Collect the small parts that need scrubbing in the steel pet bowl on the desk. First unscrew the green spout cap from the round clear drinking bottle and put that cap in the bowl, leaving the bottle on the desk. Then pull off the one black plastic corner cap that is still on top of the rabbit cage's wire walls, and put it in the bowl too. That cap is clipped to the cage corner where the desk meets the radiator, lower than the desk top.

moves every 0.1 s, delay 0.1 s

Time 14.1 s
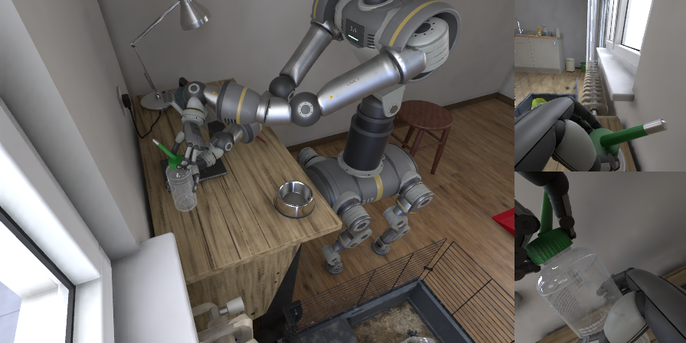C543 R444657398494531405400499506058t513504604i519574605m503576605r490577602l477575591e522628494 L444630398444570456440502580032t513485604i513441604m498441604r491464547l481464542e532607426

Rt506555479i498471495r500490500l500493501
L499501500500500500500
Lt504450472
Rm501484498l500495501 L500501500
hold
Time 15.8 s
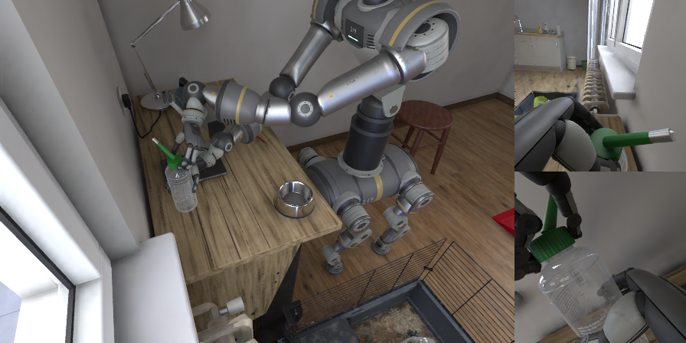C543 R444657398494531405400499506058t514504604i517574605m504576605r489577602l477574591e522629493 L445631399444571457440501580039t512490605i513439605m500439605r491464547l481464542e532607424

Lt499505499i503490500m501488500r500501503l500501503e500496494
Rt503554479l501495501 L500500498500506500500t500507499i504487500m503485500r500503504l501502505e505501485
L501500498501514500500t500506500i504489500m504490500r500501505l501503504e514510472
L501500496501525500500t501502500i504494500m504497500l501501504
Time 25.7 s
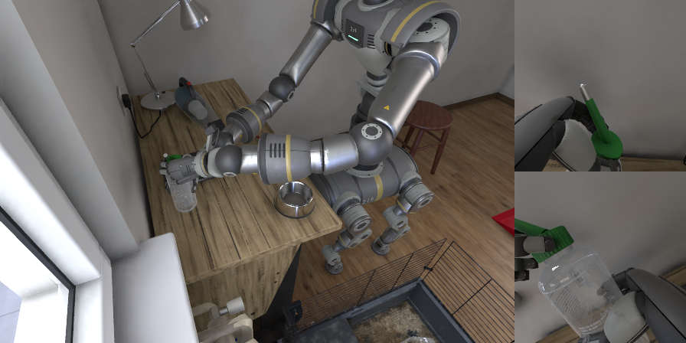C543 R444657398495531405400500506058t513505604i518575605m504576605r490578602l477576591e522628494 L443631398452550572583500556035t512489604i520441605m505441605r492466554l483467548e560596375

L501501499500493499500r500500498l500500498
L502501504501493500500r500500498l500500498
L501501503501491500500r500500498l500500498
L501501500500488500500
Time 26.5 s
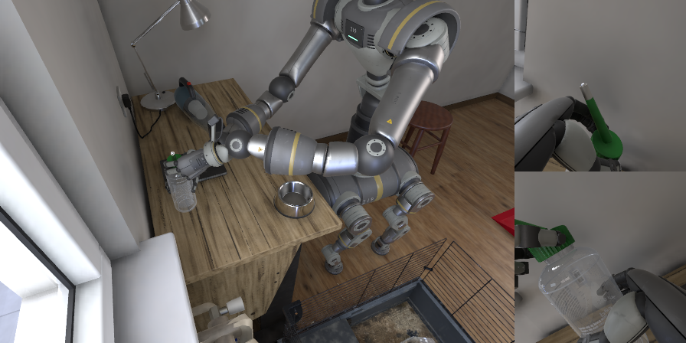C543 R444657398495531405400500506058t513505604i518575605m504576605r490578602l477576591e522628494 L444631398428550548556500583035t512488604i520442605m505441605r492466549l482466544e565612380

L503502503500457500500
L503501505500451500500l500499499e469525551
L502502506501449500500e458511557
L501502506500451500500
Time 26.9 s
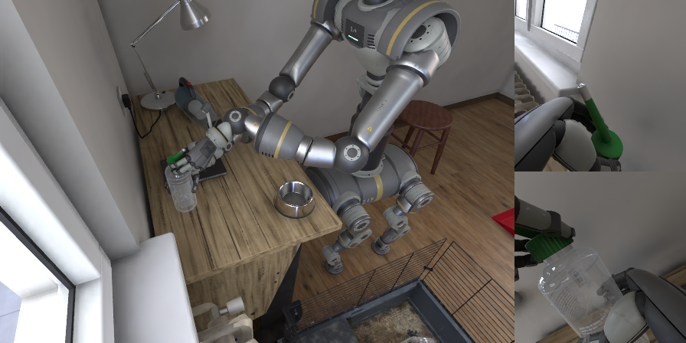C543 R444657398495531405400500506058t513505604i518575605m504576605r490578602l477576591e522628493 L444631398413550494493499600034t513489604i519442605m505441605r491465548l482465543e554622400

L501501507500456499500t501478496r500499499
L501502506500464498500
L500502505500472499500e467473538
L500502503500483499500
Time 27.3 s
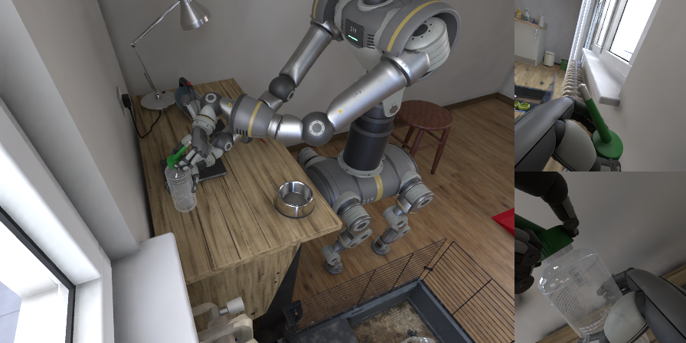C543 R444657398495531405400500506058t513505604i518575605m504576605r490578602l477576591e522628494 L445630399428549451443499582034t513489604i519442605m505441605r491464547l482465543e538615421

Rt505553480r500490500l500498501
L501502500
hold
Lt500482497i499508498m500508498
L500502501t500493499i500503499m500503499
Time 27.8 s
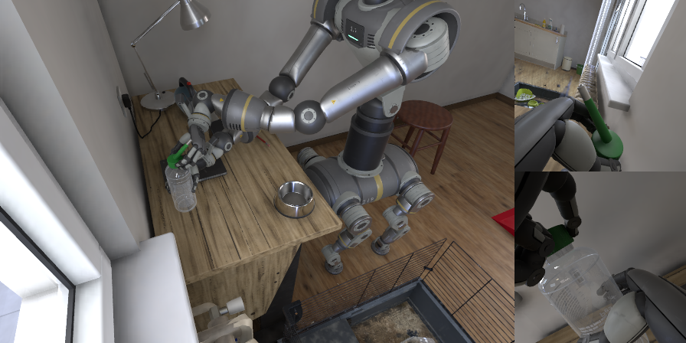C543 R444657398495531405400500506058t513505604i518575605m504576605r490578602l477576591e522628494 L445630399432550446438500579035t513489604i519442605m505441605r491464547l482465543e536613423

L499502501t500501500i500499500m500499500e500498496
L499502501501501500500e499497495
Lt500501500i500499500e500498496
L499500501m500499500
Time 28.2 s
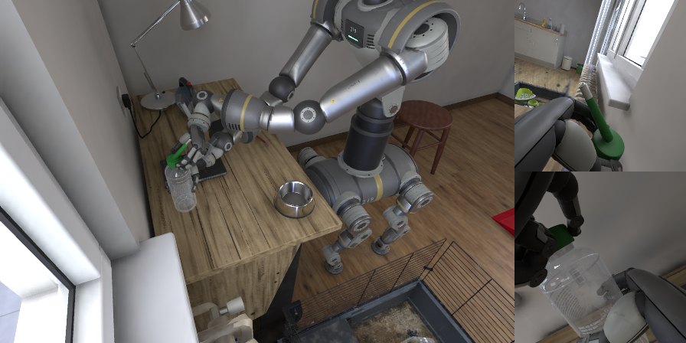C543 R444657398495531405400500506058t513505604i518575605m504576605r490578602l477576592e522628494 L445631399431550447439499579038t513491604i520440605m505440605r491464547l482465543e536612422

L499500501500502499500t499502500i500498500m500497500
L499500499500509500500t499505500i500492500m500491500r500500501l500500501
L501501497500518500500t499508500i500486500m500487500r500503503l501502502
L502500495500528500500t500505500i500489500m500490500r500501505l500502504
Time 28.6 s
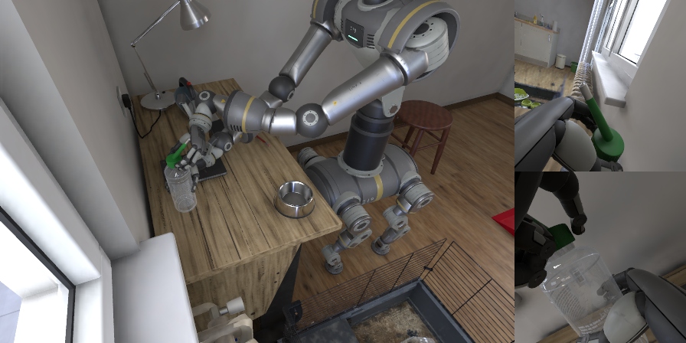C543 R444657398495531405400500506058t514505604i518575605m504576605r490577602l477575592e522628493 L444631399425550457449499586050t512495604i520433605m505432605r491465548l482466544e540615416

L501500495500535501500t500501500r500501503l500501503
L501499494500541501500t500498500r500500502l500500502
L500499494500545501500r500500502l500499503e544501445
L499499494500547500500e540488446
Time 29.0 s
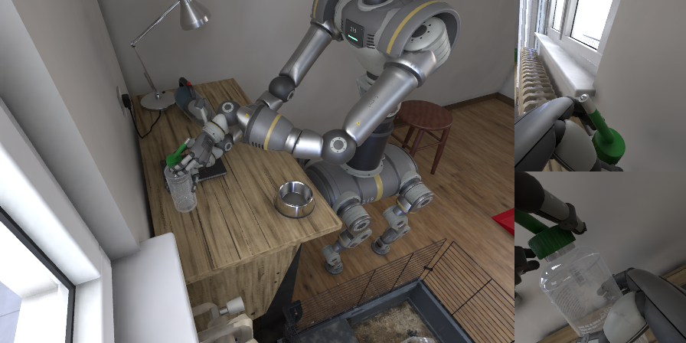C543 R444657398495531405400500506058t514505604i518575605m504576605r489577602l477575592e522628494 L444631399413550504505500600057t512496604i520427605m505426605r492466552l482467547e557620395

Rt502553480l501499500 L498500495500546500500r500500502l500500501e531477452
L497499496500541501500r500500502l500500501e519470462
L497499496501535501500e508463470
L497499497501528500500r500500502e498460477
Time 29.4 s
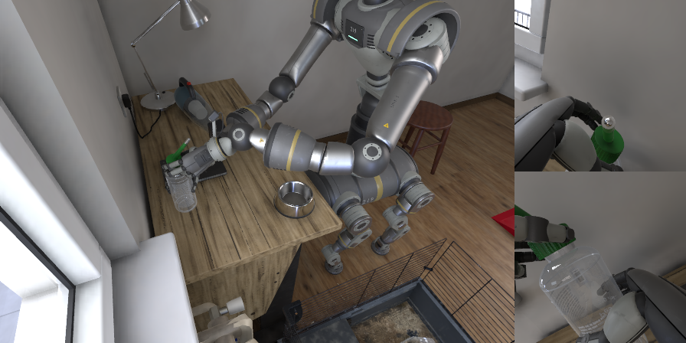C543 R444657398495531405400500506058t514505604i518575605m504576605r489577602l477575592e522628494 L444631400431550552561500580056t512495604i520427605m505426605r492466554l481466549e565609378

L498499496500520500500
L498499498500516500500
L498499498499511500500l501501501
L498498497498506499500
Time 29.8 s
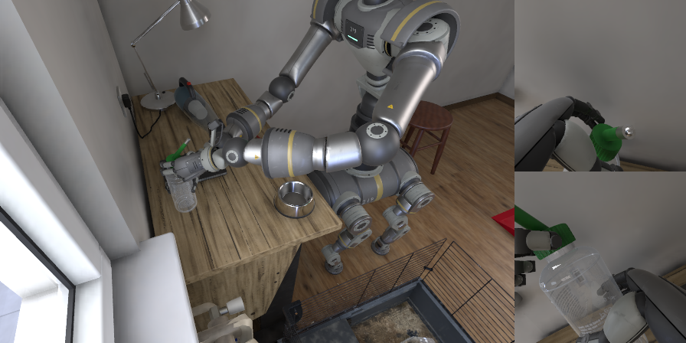C543 R444657398495531405400500506058t514505604i518575605m504576605r489577602l477575592e522628494 L444630399446550567578501563056t512495604i520427605m505426605r492466556l482467550e562593373

L500501500499505498500e490475500
L499499501499505498500e491477501
L498499500498505498500
L498499500497507497500
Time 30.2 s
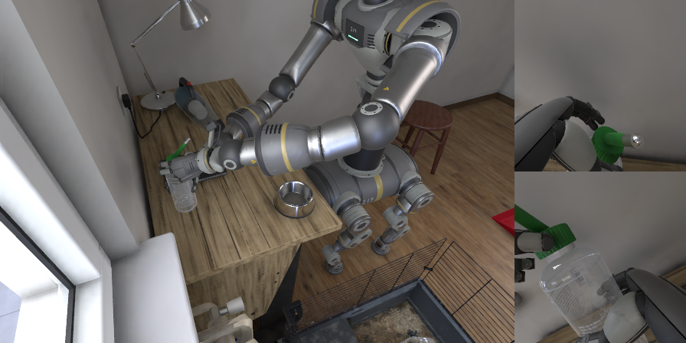C543 R444657398495531405400500506058t514505604i518575605m504576605r489577602l477575592e522628493 L443630399452553569582500557056t512495604i520427605m505426605r492466556l482467550e559586373

L500501499496509497500
hold
L500500500499503500500
hold
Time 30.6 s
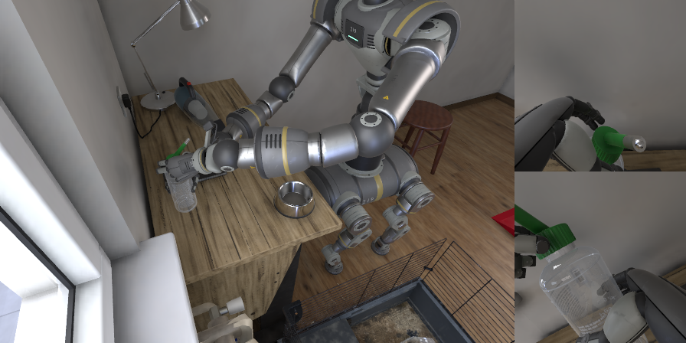C543 R444657398495531405400500506058t514505604i518575605m504576605r489577602l477575592e522628494 L444630398459557571587500550056t512495604i520427605m505426605r492466556l482467550e559592374

L500501500500500500500
Rt501553480r501490500l501500500
hold
hold
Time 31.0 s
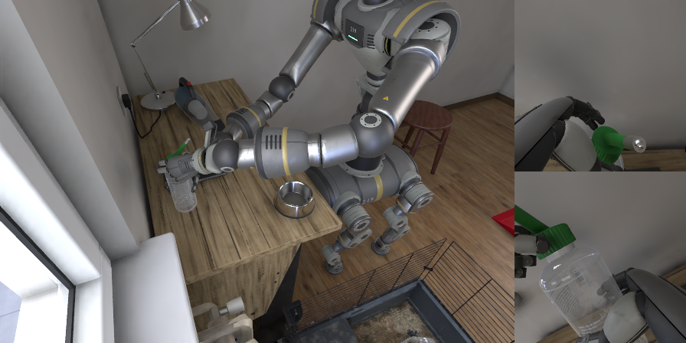C543 R444657398495531405400500506058t514505604i518575605m504576605r490577602l477575591e522628494 L444631398459557571587500550056t512495604i520427605m505426605r492466556l482467550e559592374

Le501506501
Le503512503
Le503515504
Le503515504
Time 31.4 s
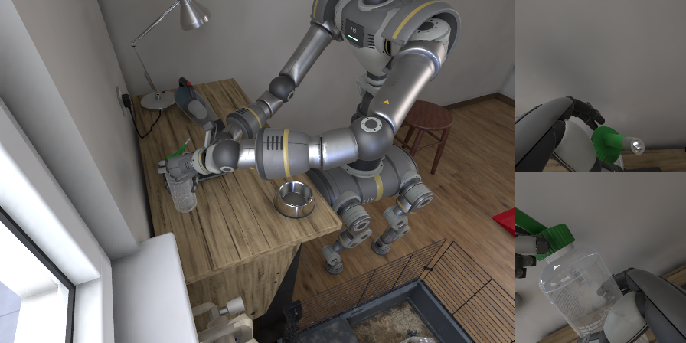C543 R444657398495531405400500506058t513505604i518575605m504576605r490577602l478576591e522628493 L444630398459557571587500550056t512495604i520427605m505426605r492466556l482467550e560596375

Le502516505
Lt500499500i500501500m500501500e502516506
Lt500496500i500504500m500504500
L499499500t500495500i500505500m500505500
